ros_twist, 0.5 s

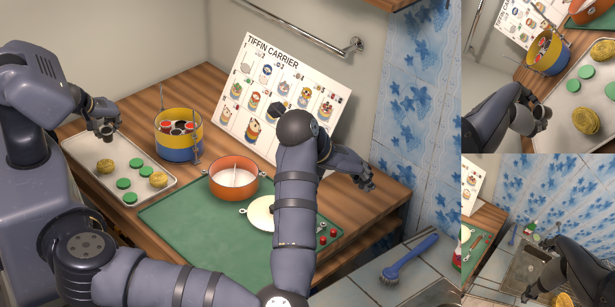R 568 -228 393, 0 0 -100, 100 0 0, 96, tips 15 -12 123, 21 106 124, 4 106 125, -13 107 122, -28 104 102. L 353 558 93, 0 27 -96, -99 -11 -3, 16, tips 15 -24 124, 15 -67 125, 6 -43 68, -10 -40 60, -21 -40 55. Base. Camera -93 -1064 1332, 36 69 -63, 88 -47 -1

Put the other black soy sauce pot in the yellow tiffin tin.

right_twist: {linear: {x: 0.000, y: 0.000, z: 0.000}, angular: {x: 0.00, y: 0.00, z: 0.00}}
right_gripper: {position: 0.096}
right_thumb: {thumb_x: 0.000, thumb_y: 0.000, thumb_z: 0.000}
right_index: {index_x: 0.000, index_y: 0.000, index_z: 0.000}
right_middle: {middle_x: 0.000, middle_y: 0.000, middle_z: 0.000}
right_ring: {ring_x: 0.000, ring_y: 0.000, ring_z: 0.000}
right_little: {little_x: 0.000, little_y: 0.000, little_z: 0.000}
left_twist: {linear: {x: 0.171, y: -0.081, z: 0.113}, angular: {x: -0.01, y: -0.01, z: -0.63}}
left_gripper: {position: 0.001}
left_thumb: {thumb_x: 0.000, thumb_y: 0.000, thumb_z: 0.000}
left_index: {index_x: 0.000, index_y: 0.000, index_z: 0.000}
left_middle: {middle_x: 0.000, middle_y: 0.000, middle_z: -0.006}
left_ring: {ring_x: 0.000, ring_y: -0.002, ring_z: -0.002}
left_little: {little_x: -0.002, little_y: 0.000, little_z: -0.004}
cmd_vel: {linear: {x: 0.000, y: 0.000}, angular: {z: 0.000}}
